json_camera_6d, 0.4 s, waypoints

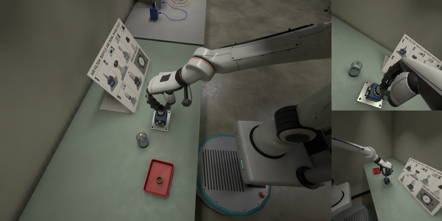R -22 -20 707, -1 54 84, -94 -28 17, 19, tips 21 45 176, 34 85 178, 9 86 177, -14 59 84, -31 58 76. Base. Camera 722, 1 -53 -85
{"arm": {"position": [-0.022, -0.020, 0.707], "rotation": [-0.328, 0.796, -0.509, -0.945, -0.280, 0.170], "gripper": 0.019, "thumb": [0.021, 0.045, 0.176], "index": [0.034, 0.085, 0.178], "middle": [0.009, 0.086, 0.177], "ring": [-0.014, 0.059, 0.084], "little": [-0.031, 0.058, 0.076]}, "base": [0.000, 0.000, 0.000]}

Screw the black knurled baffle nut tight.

{"arm": {"position": [-0.021, -0.018, 0.708], "rotation": [-0.629, 0.656, -0.417, -0.778, -0.533, 0.333], "gripper": 0.004, "thumb": [0.023, 0.053, 0.174], "index": [0.033, 0.081, 0.177], "middle": [0.009, 0.082, 0.176], "ring": [-0.015, 0.059, 0.083], "little": [-0.030, 0.058, 0.075]}, "base": [0.000, 0.000, 0.000]}
